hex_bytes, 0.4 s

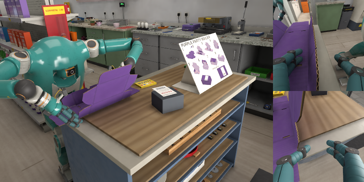R -278 455 759, 61 75 28, 41 1 -91, 42, tips 0 -30 145, 12 29 147, -12 29 146. L -225 481 1126, -69 50 -52, -55 10 83, 85, tips 0 52 145, 12 -51 147, -12 -51 147. Base. Camera 513, -2 41 91, 100 5 0

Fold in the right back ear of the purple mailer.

90073990D882AAD797AA38008008008008008008008008008008008008008008004DE800800800800800800800800800800800800
